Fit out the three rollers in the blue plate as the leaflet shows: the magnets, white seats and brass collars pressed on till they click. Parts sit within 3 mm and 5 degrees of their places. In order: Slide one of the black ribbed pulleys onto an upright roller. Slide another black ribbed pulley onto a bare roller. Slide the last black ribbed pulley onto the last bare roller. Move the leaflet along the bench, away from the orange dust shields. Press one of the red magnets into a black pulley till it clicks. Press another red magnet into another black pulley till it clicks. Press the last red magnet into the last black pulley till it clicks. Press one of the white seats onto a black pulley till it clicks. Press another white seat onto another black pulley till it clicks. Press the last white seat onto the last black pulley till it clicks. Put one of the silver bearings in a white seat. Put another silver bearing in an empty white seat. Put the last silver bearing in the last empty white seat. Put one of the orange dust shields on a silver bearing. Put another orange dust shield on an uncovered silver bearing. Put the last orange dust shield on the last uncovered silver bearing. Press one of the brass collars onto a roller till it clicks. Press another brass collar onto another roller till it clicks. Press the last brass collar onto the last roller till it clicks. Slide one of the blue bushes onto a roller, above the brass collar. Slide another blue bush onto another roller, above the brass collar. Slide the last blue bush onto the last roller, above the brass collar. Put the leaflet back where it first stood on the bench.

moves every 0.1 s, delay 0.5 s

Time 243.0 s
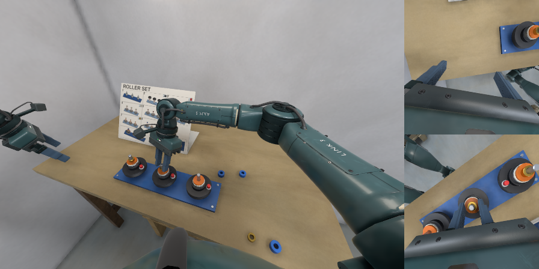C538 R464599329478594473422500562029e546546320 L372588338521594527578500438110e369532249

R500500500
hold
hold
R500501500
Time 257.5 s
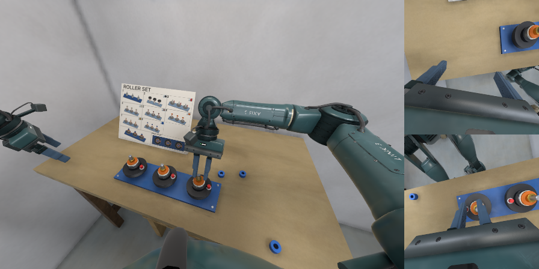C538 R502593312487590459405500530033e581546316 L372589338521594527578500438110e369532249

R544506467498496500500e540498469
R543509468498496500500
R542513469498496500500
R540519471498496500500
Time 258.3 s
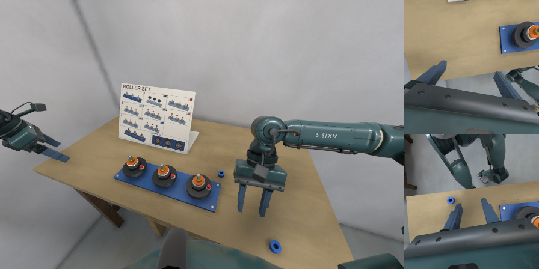C538 R537597285490588454402499520044e614546293 L372589338521594527578500438110e369532249

R508524495
R503518498
R501511500
R500506500
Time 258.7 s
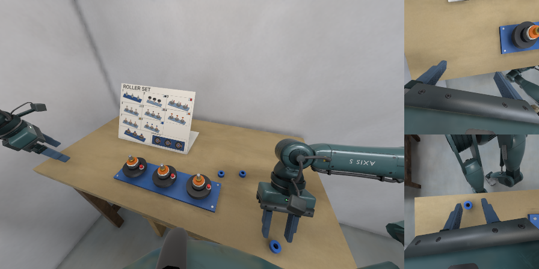C538 R549607276492587451401500516044e623548280 L372589338521594527578500438110e369532249

hold
R500500500
hold
hold
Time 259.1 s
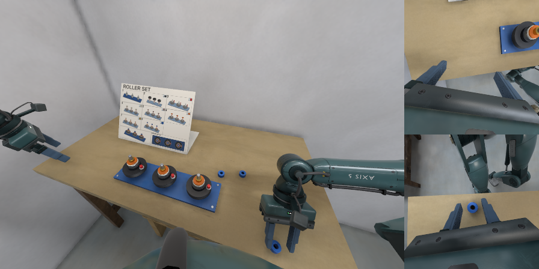C538 R551615274493587451401500514044e624550278 L372589338521594527578500438110e369532249

hold
R501501501
R501503502
R501505503
R501507502
R500508501
R500508500
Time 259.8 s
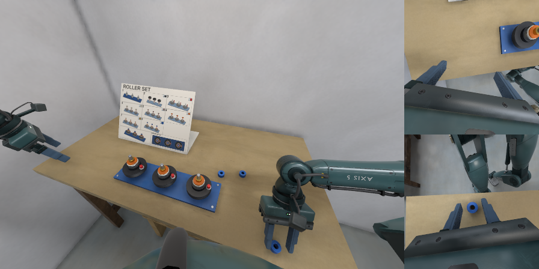C538 R551616274493587451401500514044e624551278 L372589338521594527578500438110e369532249

R500507500
R500506500
R500504501
R500502500
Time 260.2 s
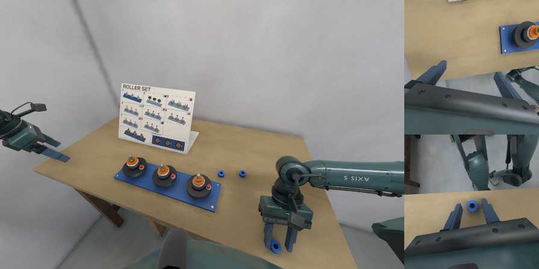C538 R552618275493587451401500514044e624551278 L372589338521594527578500438110e369532249

R500501500
hold
R500500500500500500460
R500500500500500500460
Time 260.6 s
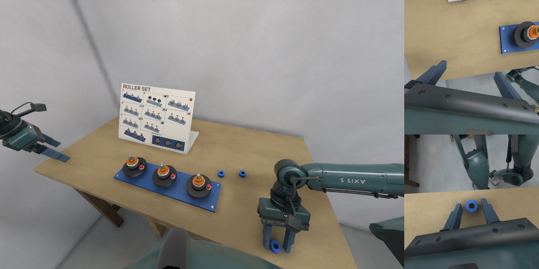C538 R552621275493587451401500514044e623552279 L372589338521594527578500438110e369532249

R500500500500500500462
hold
hold
hold
hold
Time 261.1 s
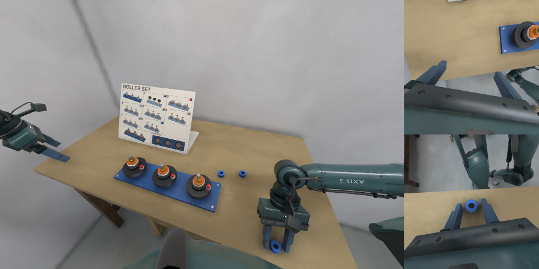C538 R552621275493587451401500514034e623552279 L372589338521594527578500438110e369532249

hold
R500495500
R500487500500500499500
R498475502500501499500
R494465504500503500500
R488458509500506500500e498486506
R481456515499508500500
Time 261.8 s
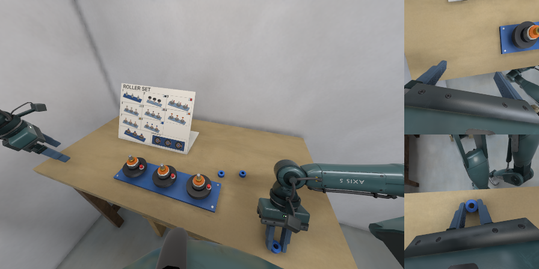C538 R552621275493587451401500514027e623552279 L372589338521594527578500438110e369532249

R472460521499512500500
R466466526499515500500
R462474529500517500500
R461480530500518501500
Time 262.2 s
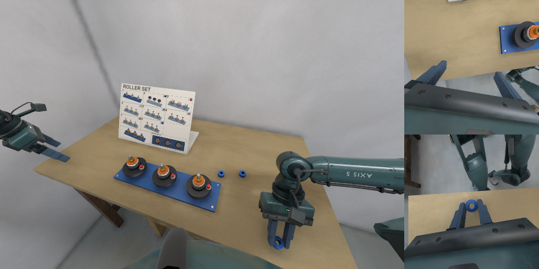C538 R550609277492587451402500517027e624548279 L372589338521594527578500438110e369532249

R460486530500519501500
R460490531500518500500
R460494531500518500500e476495524
R461496531500518501500
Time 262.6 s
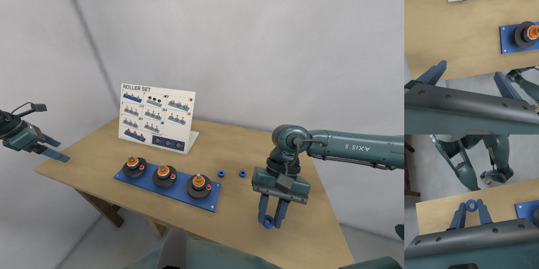C538 R538594286484587453406501535027e617545290 L372589338521594527578500438110e369532249

R462499530500518501500
R463500529500517500500
R467503526501516500500
R472505522501514500500
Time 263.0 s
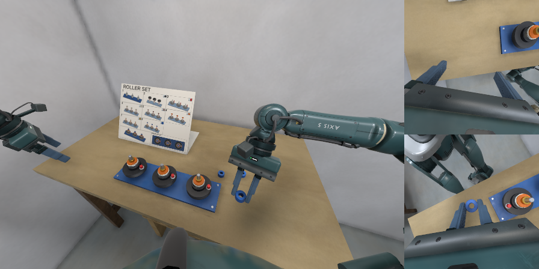C538 R520588300471587460420501560027e607544301 L372589338521594527578500438110e369532249

R478508517501510500500
R483510513500507500500
R490510508500505501500
R497507503
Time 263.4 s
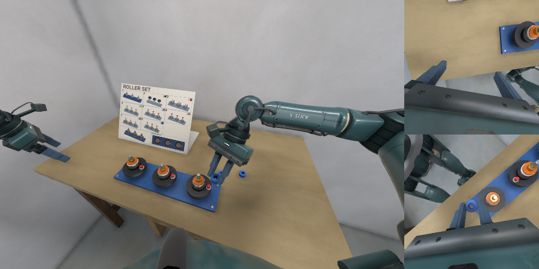C538 R505588312462587468437501578027e597544308 L372589338521594527578500438110e369532249

R500504500
hold
hold
hold
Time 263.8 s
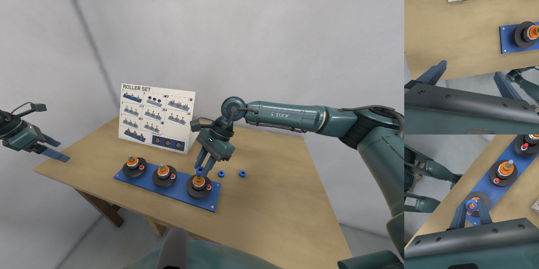C538 R498591318459587473446501584027e592545311 L372589338521594527578500438110e369532249

R501500500
R501501500
R501502500
R500503500
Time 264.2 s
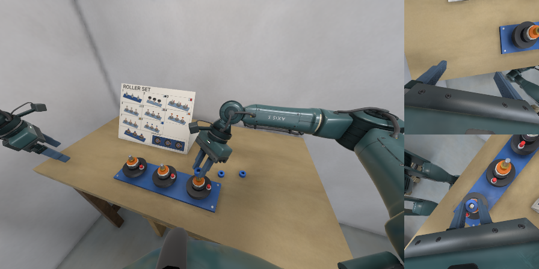C538 R497593318458587473447500585027e592546311 L372589338521594527578500438110e369532249

R500504500
R500505500
R500506500
R500506501
R500508501
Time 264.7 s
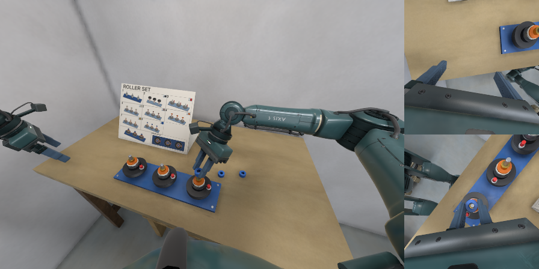C538 R498593318458587473447500585027e592546311 L372589338521594527578500438110e369532249

R500508500
R500507500
R501506500
R500504501
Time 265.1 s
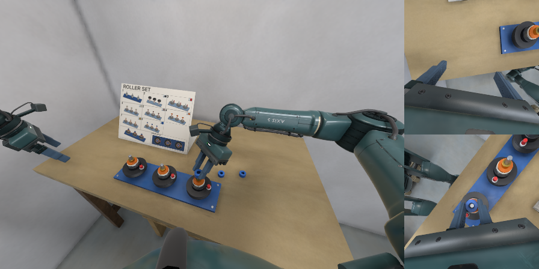C538 R498596318457586473447500585027e592547311 L372589338521594527578500438110e369532249

R500502501500500500513
hold
hold
hold
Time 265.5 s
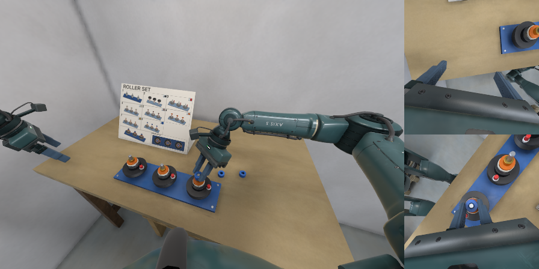C538 R498599318458587473447500585027e592549311 L372589338521594527578500438110e369532249

hold
hold
R501494500
R503488501
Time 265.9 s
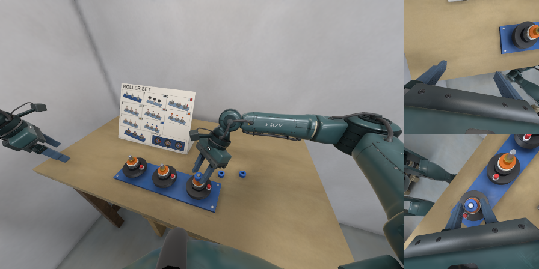C538 R498599318458587473447500585040e592549311 L372589338521594527578500438110e369532249

R515484506501500498500e509487496
R528486511502500497504
R541492517503500496500
R549499520503500495500
R553504522503500495500
R553509521503500495500
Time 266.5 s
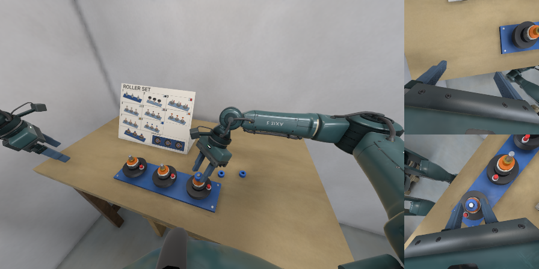C538 R499596319458587473447500585040e594546310 L372589338521594527578500438110e369532249

R551518520503500495500
R547525519503500495500
R537532515503500496500e511503489
R526534510502500497500e505506494
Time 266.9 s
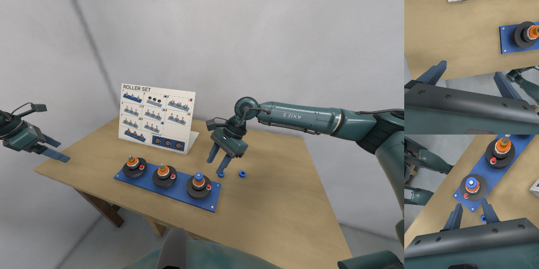C538 R519594327464591478447500585044e604544303 L372589338521594527578500438110e369532249

R515532506e502509497
R507528503
R503520502
R501512501
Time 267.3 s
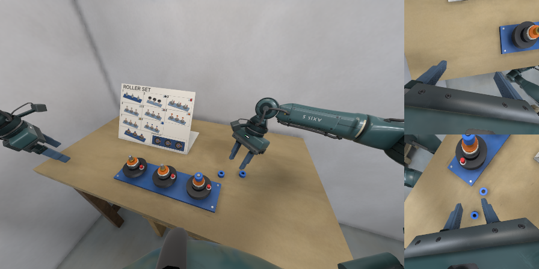C538 R537601334469593481447500585044e611546296 L372589338521594527578500438110e369533249

R500506500
hold
hold
R500500500
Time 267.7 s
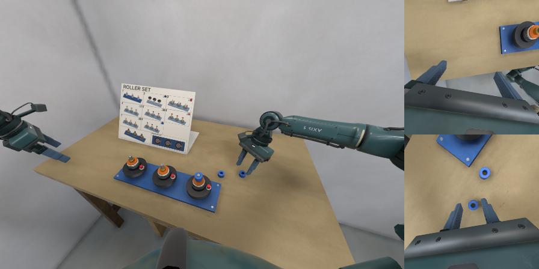C538 R543614336471594482447500585044e612549295 L372589338521594527578500438110e369532249

hold
R501503501
R502505501
R502508501
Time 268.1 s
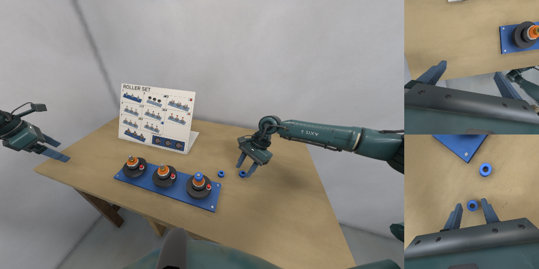C538 R543616336471594482447500585044e612550296 L372589338521594527578500438110e369532249

R501510500
R500510500
R500507500
R500504500
R500503500
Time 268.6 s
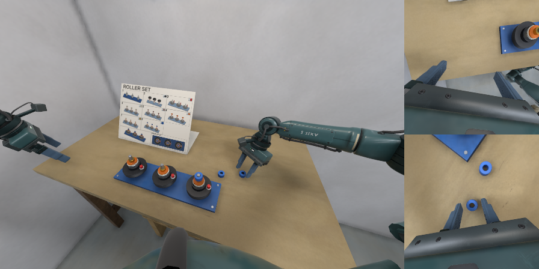C538 R543618336471594482447500585044e612550296 L372589338521594527578500438110e369532249

hold
hold
R500500500500500499460
R500500500500500499460
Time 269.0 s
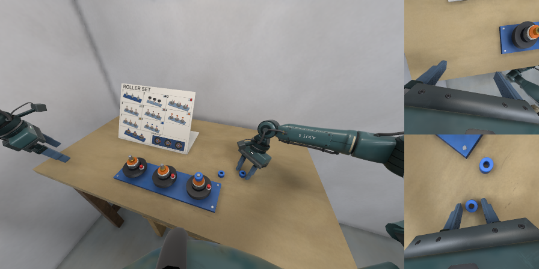C538 R543621336471594482447500585044e611552296 L372589338521594527578500438110e369532249

R500500500500500500460
hold
hold
hold
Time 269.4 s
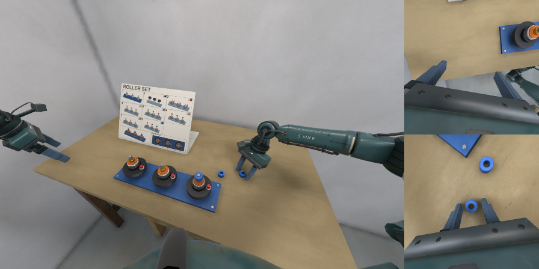C538 R543622336471594482447500585037e611552296 L372589338521594527578500438110e369532249

hold
hold
R500494500
R499486500
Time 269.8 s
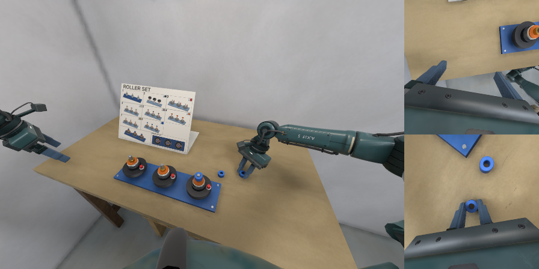C538 R543622336471594482447500585026e611552296 L372589338521594527578500438110e369532249

R496472500
R491462499
R480456498
R470456497e486484515
R460462496500499500500e481484519
R454469495
R449477494
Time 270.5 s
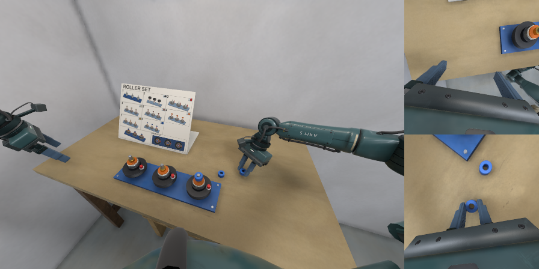C538 R542614336471594482448500585026e611549296 L372589338521594527578500438110e369532249

R446482494
R445487494
R445490495
R444493495500500500500
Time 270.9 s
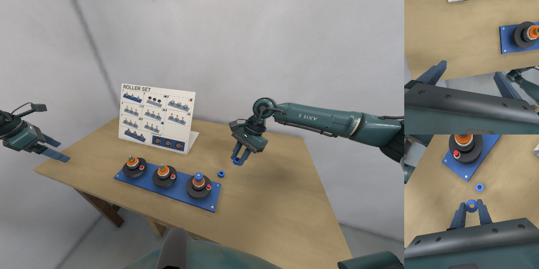C538 R526595335471594482447500585026e604543303 L372589338521594527578500438110e369532249

R444496494e452494517
R444498494e453493513
R446500494
R451502495
